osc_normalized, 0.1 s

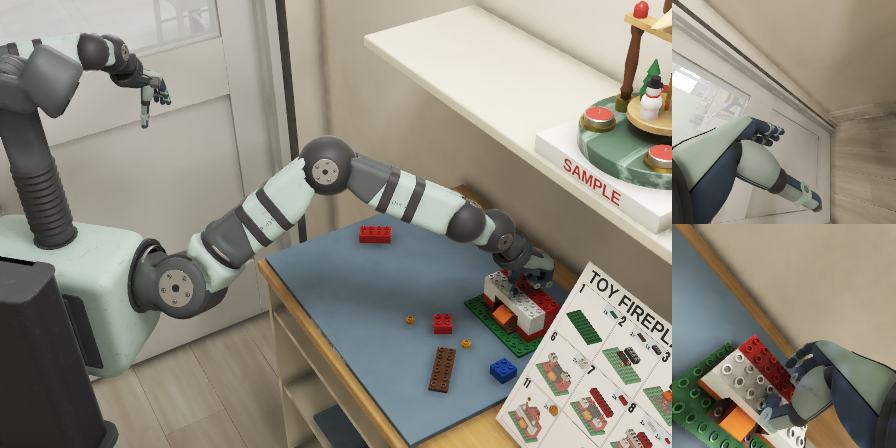R 316 -731 73, -2 0 -100, 69 -72 -1, 27, tips 13 13 90, 13 67 91, 5 36 62, -8 34 56. L 517 59 233, 0 0 -100, -100 0 0, 81, tips 13 10 103, 18 -89 104, 3 -89 105, -11 -90 102. Base. Camera -805 -761 1063, 75 25 -61, 28 -96 -5

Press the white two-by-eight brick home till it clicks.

[-0.001, 0.002, 0.048, 0.000, 0.000, 0.000, 0.32, 0.006, -0.006, 0.007, 0.000, 0.000, 0.000, 0.000, 0.000, 0.000, 0.000, 0.000, 0.000, -0.002, 0.003, 0.001, 0.000, 0.000, 0.000, -1.00, 0.000, 0.000, 0.000, 0.000, 0.000, 0.000, 0.000, 0.000, 0.000, 0.000, 0.000, 0.000, 0.000, 0.000, 0.000]
